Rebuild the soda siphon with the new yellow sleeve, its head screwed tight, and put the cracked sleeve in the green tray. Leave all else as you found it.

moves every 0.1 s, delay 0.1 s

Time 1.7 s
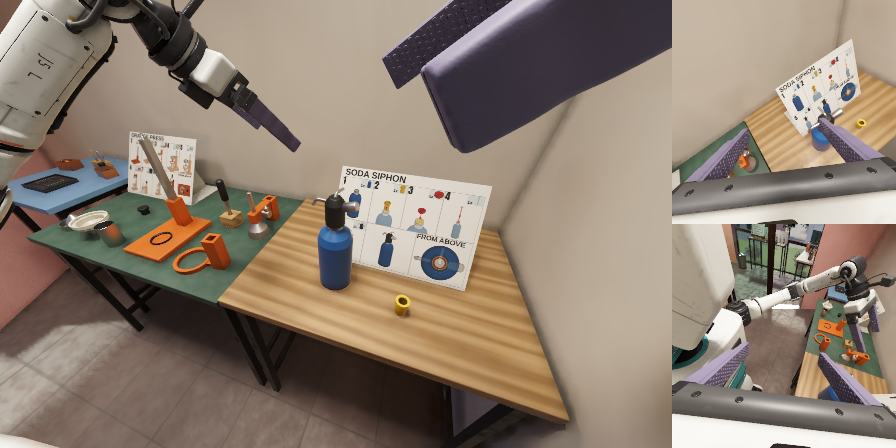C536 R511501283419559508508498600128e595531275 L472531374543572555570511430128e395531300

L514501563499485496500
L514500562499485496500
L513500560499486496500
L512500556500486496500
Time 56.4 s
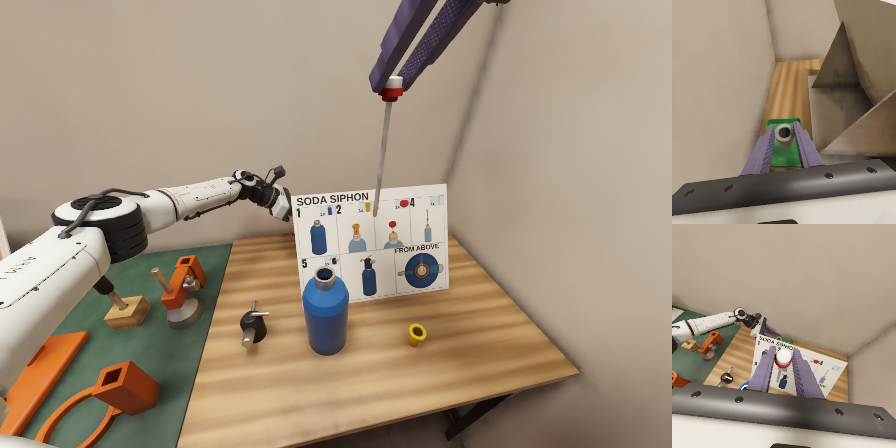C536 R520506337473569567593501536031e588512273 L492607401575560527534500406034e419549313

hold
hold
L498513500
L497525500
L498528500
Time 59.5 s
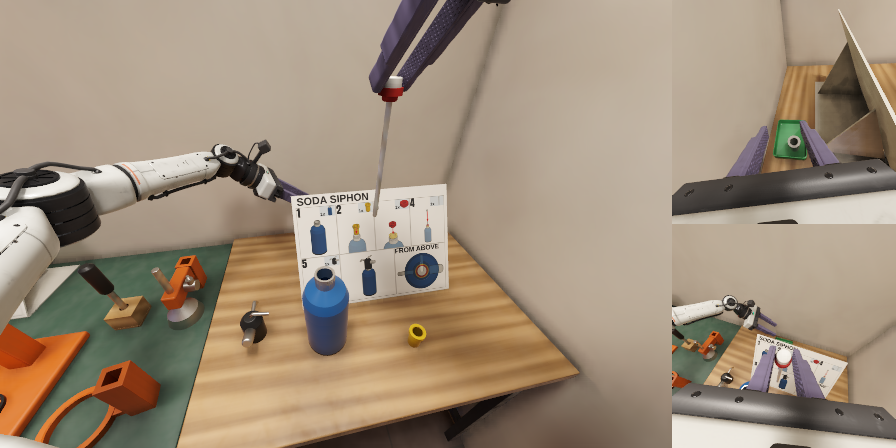C536 R520506337473569567593501536031e588512273 L481587402570563533543500410058e409536309

L500444478499495502500
L508452468498495501500
L517462458498496501500
L525475452499496502500
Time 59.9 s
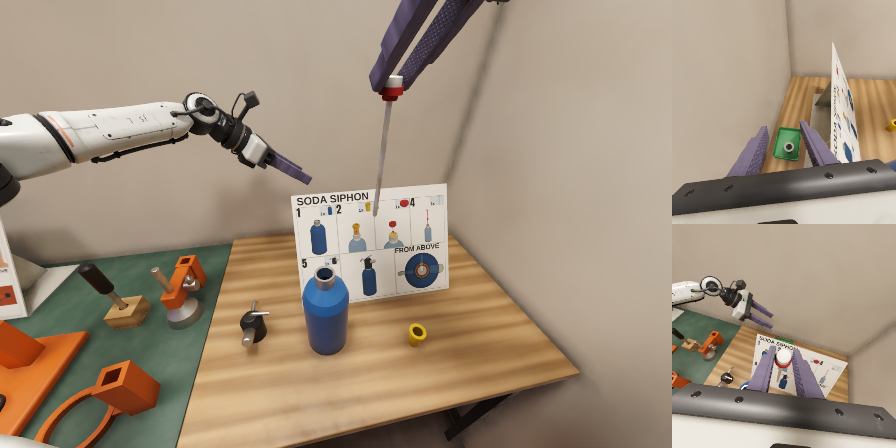C536 R520506337473569567593501536031e588512273 L481563392566565538550500414058e400520301

L531488449499496502500
L533499448498496501500e497478487
L534508449498496501500e502483493
L535514450498497501500e507488499
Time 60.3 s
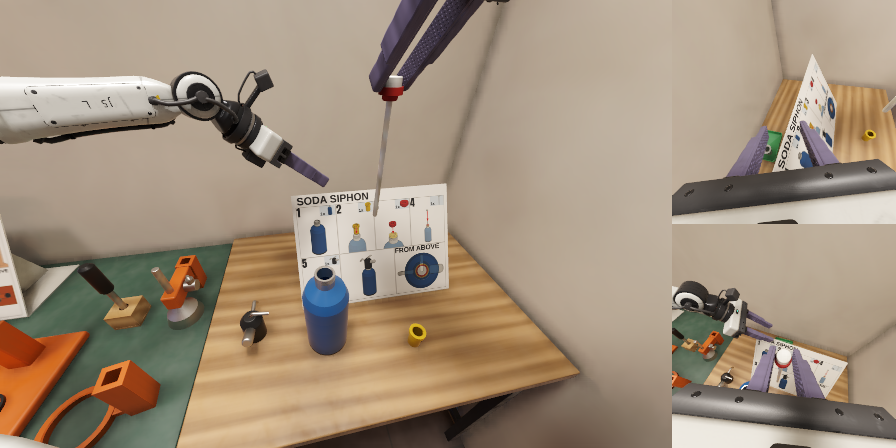C536 R520506337473569567593501536031e588512273 L493556370561567542556501417058e395510293

L536519452498497501500e512491505
L536523454498497501500e519489509
L535528455498497501500
L534531457498497501500
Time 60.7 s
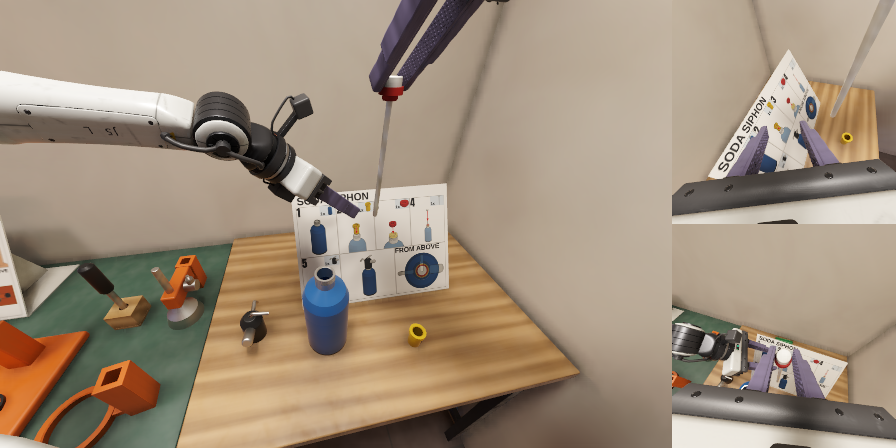C536 R520506337473569567593500536031e588512273 L511565347557569544561501420058e404503296

L533534460499497500500
L533537462499497500500
L532539464499498500500
L531542466499498500500e552520525
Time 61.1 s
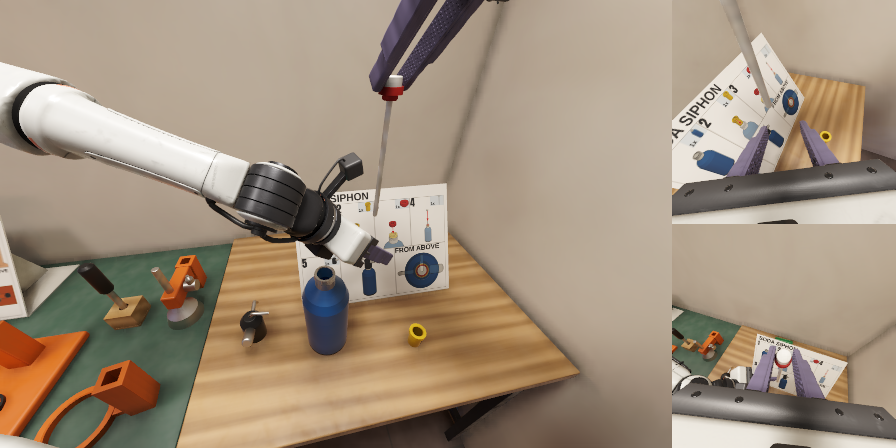C536 R520506337473569567593500536031e588512273 L524579331554570546564501423058e418503304

L530544469499498500500e556525521
L528546472499498501500e553532518
L526547476e549537513
L521541481499499500500e540534507
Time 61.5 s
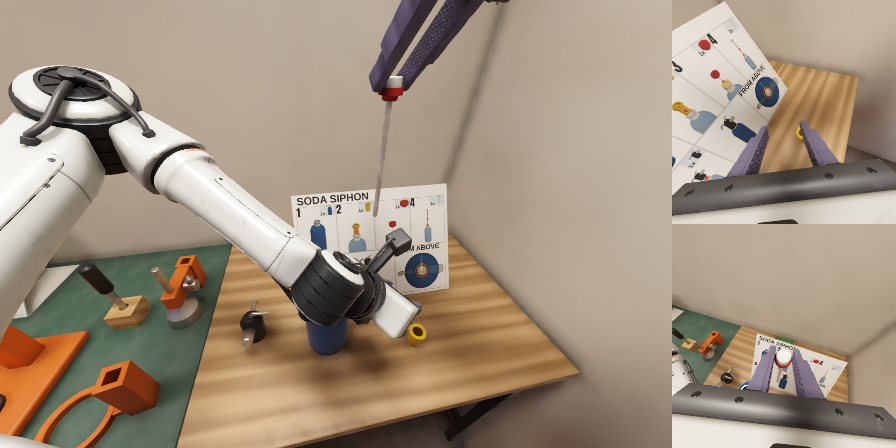C536 R520506337473569567593500536031e588512273 L537598317552572546566500425058e442515313

L515532486e528527503
L509520492
L503509497
L500502499
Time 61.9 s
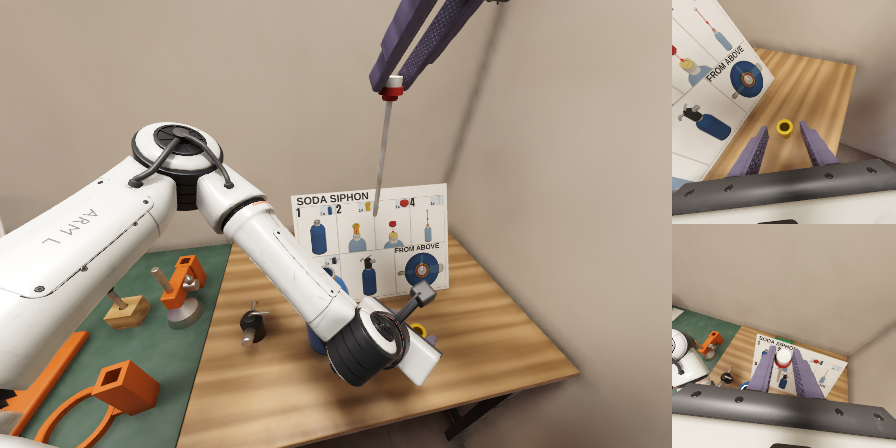C536 R520506337473569567593501536031e588512273 L545613311551572546567500426058e455527315

hold
hold
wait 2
L500499501
hold
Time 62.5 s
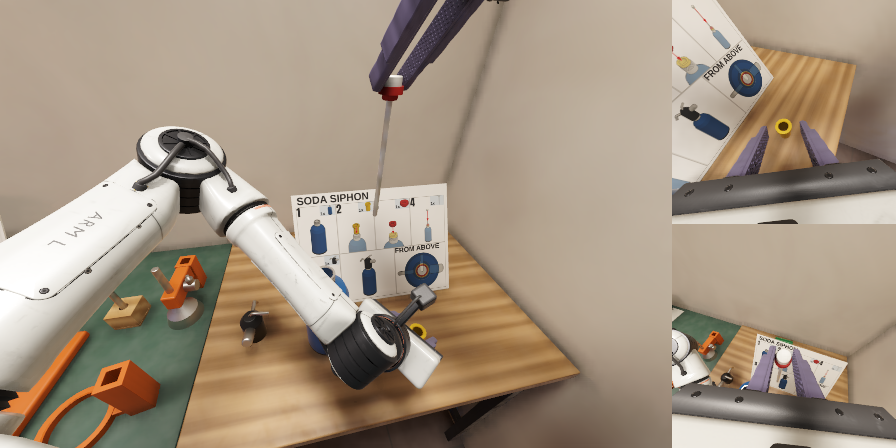C536 R520505337473569567593501536031e588512273 L545613311552572546567500426058e455527315

hold
hold
L505509505
L510517510
L512518511
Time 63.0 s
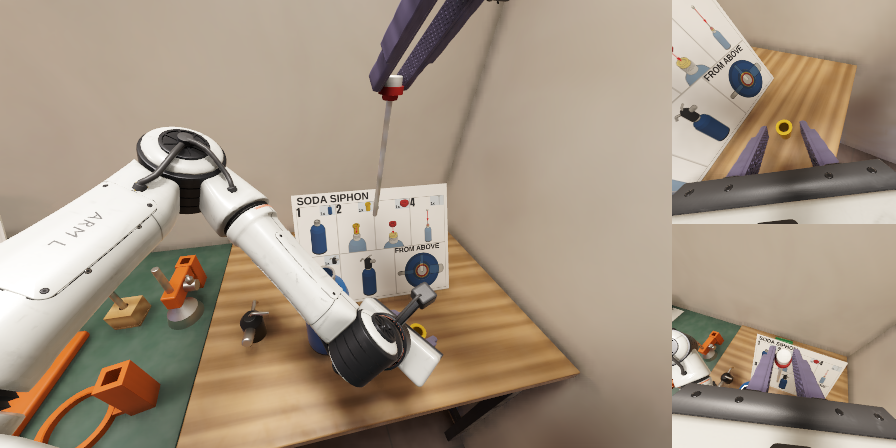C536 R520505337473569568593500536031e588512273 L546614312552572546567500426058e456528316

L510515510e509508499
L506509505e507502499
L503504502e502502500
Le501501500
